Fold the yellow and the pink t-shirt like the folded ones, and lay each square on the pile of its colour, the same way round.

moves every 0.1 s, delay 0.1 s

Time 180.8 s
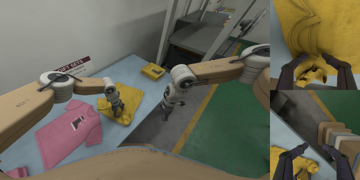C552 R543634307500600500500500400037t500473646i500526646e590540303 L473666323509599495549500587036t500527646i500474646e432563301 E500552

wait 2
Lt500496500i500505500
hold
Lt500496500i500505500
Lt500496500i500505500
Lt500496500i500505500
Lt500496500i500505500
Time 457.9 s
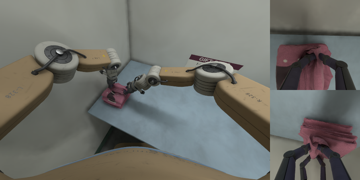C552 R483632352449577538460518410004t500485644i500506646e565554303 L458631363478594528540483590001t500516644i500498645e446540304 E500552

R499499494499500501500 L498500493499500500500
R499499494 L498499493499500501500
R499500494499500500500 L499499493499500501500
R499500494499500500500 L499499494499500500500
R499499495499500501500 L498500495499500500500
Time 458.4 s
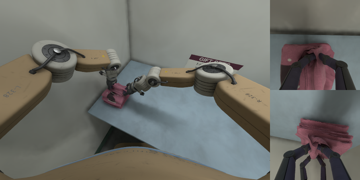C552 R482632350449578537459516410004t500485644i500506646e565554303 L457632361477594526540484590001t500516644i500498645e444539304 E500552

R500499496499500501500 L498500495499500501500
R500499497 L499499496499500501500
hold
hold
hold
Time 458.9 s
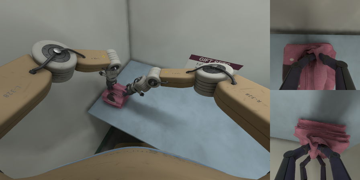C552 R482632348448578536459514410004t500485644i500506646e566555303 L457632360477594525540486591001t500516644i500498645e444539304 E500552

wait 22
R500495499499500500500 L499494498
R499490499 L499490498499500500500
R499487499499500500500 L498488498
R499486499 L498487498499500501500
R499487498499500501500 L498486498499500501500
R499486498 L499486497
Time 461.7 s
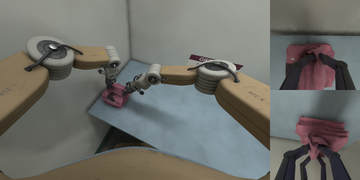C552 R482628348448578534459513410004t500485644i500506646e566552304 L456628360476594523540487591001t500516644i500498645e444537304 E500552

R500485498499500500500 L499485497499500500500
R499485497499500500500 L499485497498500501500
R499484496498500501500 L499483496498500501500
R499482495497500501500 L498482494497500501500
R497480493497499502500 L497480492497500502500
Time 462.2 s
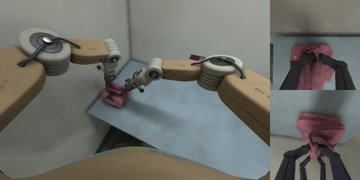C552 R481621348447578533459510409004t500485644i500506646e567548304 L456621359476595521541490591001t500516644i500498645e444532304 E500552

R497480492497499502500 L496479491497500502500
R497480490496500501500 L496480489496500501500
R496480488496500501500 L495481487496499501500
R495482488497500501500 L494483487497500502500
R495485487497500501500 L494485486497500502500e501488498
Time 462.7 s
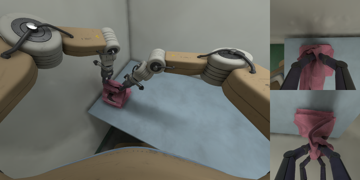C552 R479611343445579528459503409004t500486644i500506646e568543305 L454611355473595515541497591001t500516644i500498645e443525304 E500552

R494487486496500502500 L494487485496500502500e502487497
R494490485495500502500 L494489484495500502500e503489497
R494491484495500502500 L493491483495500502500e502491498
R493492482495500502500 L492491482495499502500e499490497
R492492481495500503500e499497500 L492492480495499502500e498492498
